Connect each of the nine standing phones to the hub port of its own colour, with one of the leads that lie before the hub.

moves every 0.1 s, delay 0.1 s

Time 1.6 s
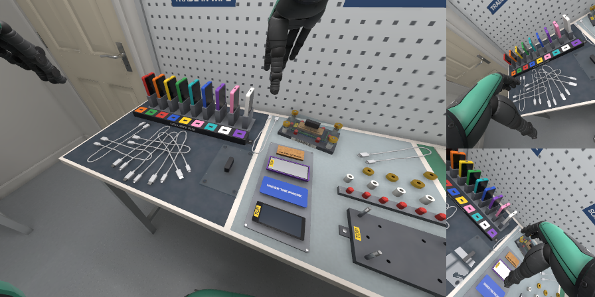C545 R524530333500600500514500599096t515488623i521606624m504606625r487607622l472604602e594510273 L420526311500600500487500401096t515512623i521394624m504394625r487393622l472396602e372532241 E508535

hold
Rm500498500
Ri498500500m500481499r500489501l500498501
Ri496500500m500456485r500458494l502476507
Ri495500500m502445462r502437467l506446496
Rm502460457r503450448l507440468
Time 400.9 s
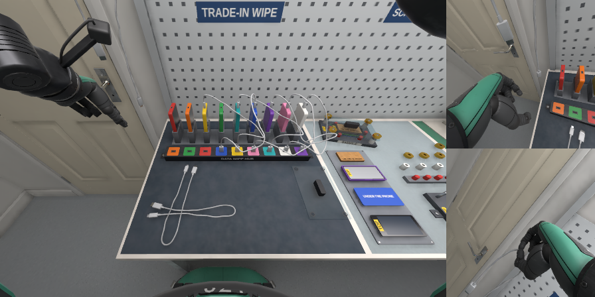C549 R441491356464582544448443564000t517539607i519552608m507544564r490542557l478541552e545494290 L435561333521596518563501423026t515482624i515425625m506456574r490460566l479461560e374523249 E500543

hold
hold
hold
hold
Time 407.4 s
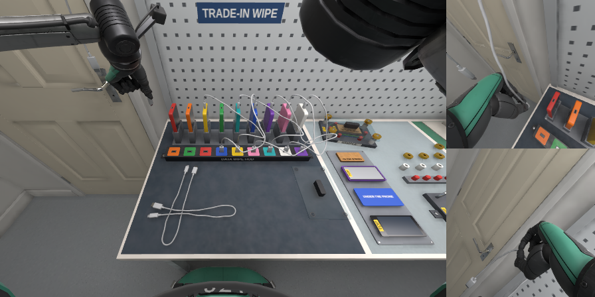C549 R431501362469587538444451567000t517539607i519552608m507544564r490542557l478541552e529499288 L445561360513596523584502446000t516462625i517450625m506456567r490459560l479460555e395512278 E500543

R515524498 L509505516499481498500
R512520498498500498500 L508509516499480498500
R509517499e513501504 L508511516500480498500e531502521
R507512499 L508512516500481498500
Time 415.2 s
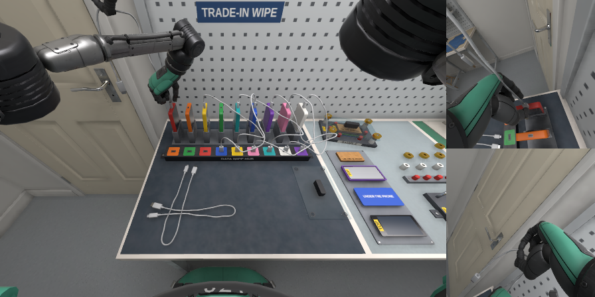C549 R439515362468590530435456562000t517539607i519552608m507545562r490543556l478542551e543504294 L454576375500597526597494523012t515472624i515434625m506455573r490460566l478461559e430521300 E500543

L500499488500508502500t500503500
L500499484501511502500t500503500i500497500
L499498480501514502500t500504500i500496500
L499497476501516502500
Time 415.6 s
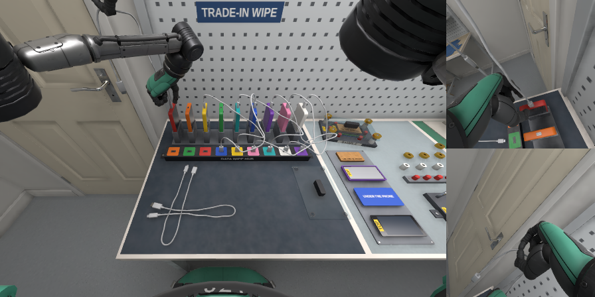C549 R439515362468590530435456562000t517539607i519552608m507545562r490543556l478542551e543504294 L454576371501596527599496512017t515475624i515431625m506456574r490460566l478461559e424519298 E500543

Re500500500 L498495472501518502500t500505500i500495500e467488483
L496493468502518501500e464488479
L493489463503518500500e460490474
L492486459504518498500e456494468
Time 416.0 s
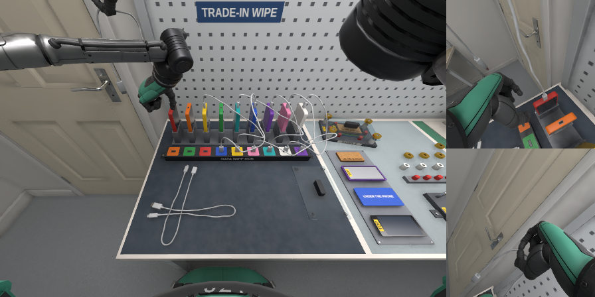C549 R439515362468590530435456562000t517539607i519552608m507545562r490543556l478542551e543504294 L453574361505596529599499488024t515480624i515426625m506456574r490460566l478461559e410515291 E500543

L490483457505518497500e455496462
L488482458505518496500
L484481462505518496500
L481480468506518496500
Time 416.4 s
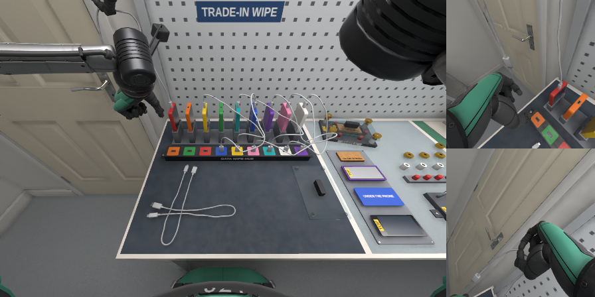C549 R439515362468590530435456562000t517539607i519552608m507545562r490543556l478542551e543504294 L449567345516593533593497463026t515481624i515425625m506456574r490460566l478461559e392514276 E500543

L476480476506517497500
L471480482506517497500
L467480488506517496500
L465479492506517496500
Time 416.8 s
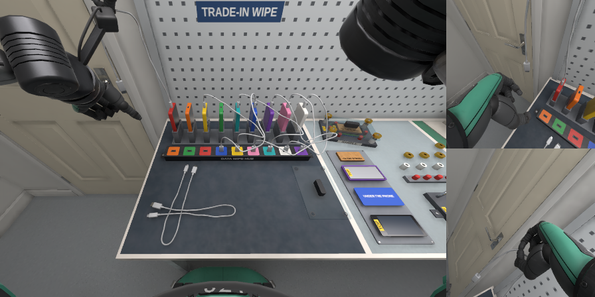C549 R439515362468590530435456562000t517539607i519552608m507545562r490543556l478542551e543504294 L439559334529589535581497442026t515481624i515425625m506456574r490460566l478461559e376521253 E500543

L466481495505516497500
L469483496505514497500
L474486497504512497500
L479489497504510498500
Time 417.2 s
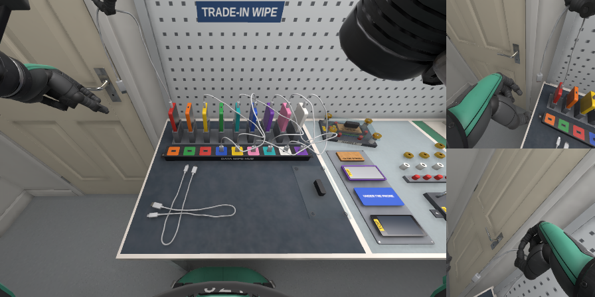C549 R439515362468590530435456562000t517539607i519552608m507545562r490543556l478542551e543504295 L426551332541584534566498425026t515481624i515425625m506456574r490460566l478461559e371533231 E500543

L485491498503507499500
L490494499502505499500
L495497500
hold
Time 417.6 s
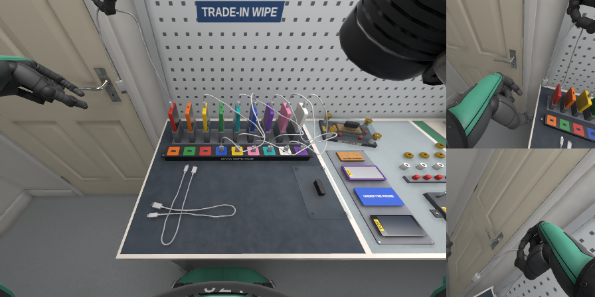C549 R439515362468590530435456562000t517539607i519552608m507545562r490543556l478542551e543504294 L419547331547582533557500418026t515481624i515425625m506456574r490460566l478461559e371538224 E500543

hold
L503500506500500501500
L506500513500501501500
L509500522500503501500
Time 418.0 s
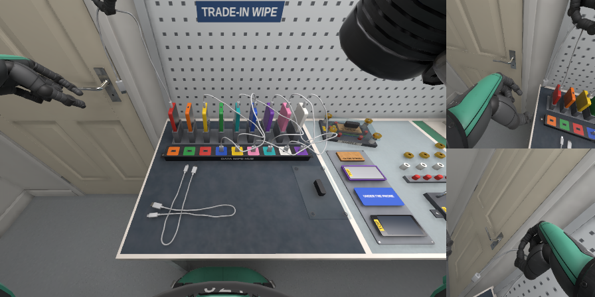C549 R439515362468590530435456562000t517539607i519552608m507545562r490543556l478542551e543504294 L419547331547582533556500417026t515481624i515425625m506456574r490460566l478461559e371537224 E500543

L511500528500503501500
L512499530500503502500
L512499529500503502500
L512499525
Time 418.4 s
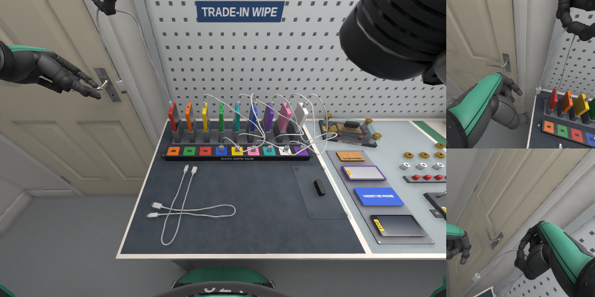C549 R439515362468590530435457562000t517539607i519552608m507545562r490543556l478542551e543504294 L424547342547583530553501415026t515481624i515425625m506456574r490460566l478461559e371531235 E500543

L511499520501502501500t500497500i499502500
L511499515t500495500i499504500e505489516
L510499512t500495500i500504500e504489513
L508499508t500496500i500505500
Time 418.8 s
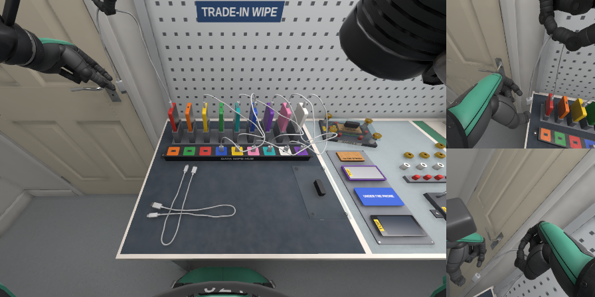C549 R439515362468590530435457562000t517539607i519552608m507545562r490543556l478542551e543504294 L428547350547584529550502413022t515479624i515426625m506456574r490460566l478461559e373526244 E500543

L505500505t500499500i500502500
L503500503t501494499i501506499m500500499r500500498l501500499
Lt500501500i500501500m500500501r500501500l501500500
Lt500497499i500504499m500500499r500500499
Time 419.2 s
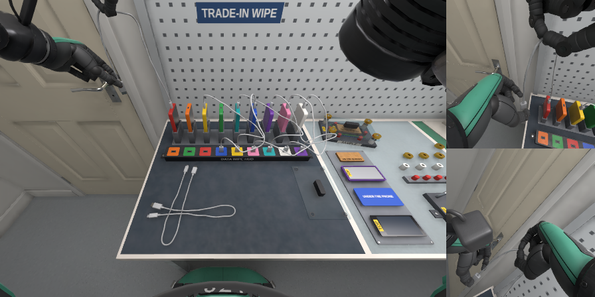C549 R439515362468590530435457562000t517539607i519552608m507545562r490543556l478542551e543504295 L431547353547584529550502413016t515475624i515431625m506456574r490460566l479461559e374524247 E500543

Lt499502501i499499501m500500501r500500501l500500501
Lt500498500i500502500
L500500499t500498501
Lt500496499i500504499m499500500
Lt500499500i500501500
